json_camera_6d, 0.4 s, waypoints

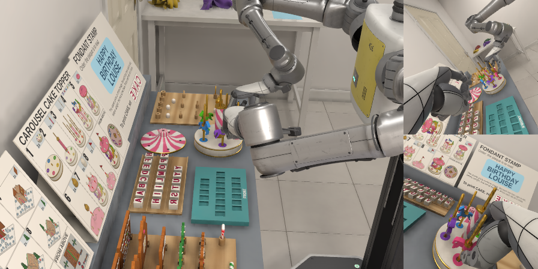R 112 -41 1582, -27 90 33, -96 -28 -2, 13, tips 15 29 134, 17 70 136, 7 48 73, -11 44 67. L 86 22 1193, -11 63 77, 21 77 -60, 0, tips 27 -85 102, 31 -119 131, 5 -44 70, -10 -41 63. Base. Camera 1768, 3 -86 -51
{"right": {"position": [0.112, -0.041, 1.582], "rotation": [-0.070, 0.325, -0.943, -0.960, -0.278, -0.025], "gripper": 0.013, "thumb": [0.015, 0.029, 0.134], "index": [0.017, 0.070, 0.136], "middle": [0.007, 0.048, 0.073], "ring": [-0.011, 0.044, 0.067]}, "left": {"position": [0.086, 0.022, 1.193], "rotation": [0.972, -0.094, 0.214, 0.207, 0.770, -0.604], "gripper": 0.000, "thumb": [0.027, -0.085, 0.102], "index": [0.031, -0.119, 0.131], "middle": [0.005, -0.044, 0.070], "ring": [-0.010, -0.041, 0.063]}, "base": [0.000, 0.000, 0.000]}

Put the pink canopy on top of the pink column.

{"right": {"position": [0.112, -0.070, 1.564], "rotation": [-0.070, 0.326, -0.943, -0.960, -0.278, -0.025], "gripper": 0.012, "thumb": [0.015, 0.030, 0.134], "index": [0.017, 0.070, 0.135], "middle": [0.006, 0.048, 0.075], "ring": [-0.010, 0.044, 0.071]}, "left": {"position": [0.086, 0.022, 1.192], "rotation": [0.972, -0.094, 0.214, 0.207, 0.770, -0.604], "gripper": 0.000, "thumb": [0.027, -0.085, 0.102], "index": [0.031, -0.119, 0.131], "middle": [0.005, -0.043, 0.070], "ring": [-0.010, -0.041, 0.063]}, "base": [0.000, 0.000, 0.000]}
